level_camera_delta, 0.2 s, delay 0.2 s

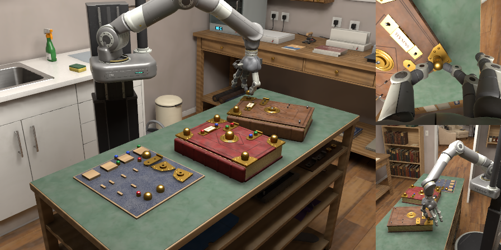R 306 635 1815, 1 100 1, -44 -1 90, 20, tips 0 -23 175, 30 95 176, 0 20 177, -30 94 176. Base. Camera 1616, 0 42 91, 100 0 0

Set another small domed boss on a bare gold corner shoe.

R500502498499500501485t500515494i500501499m500477490r500500500
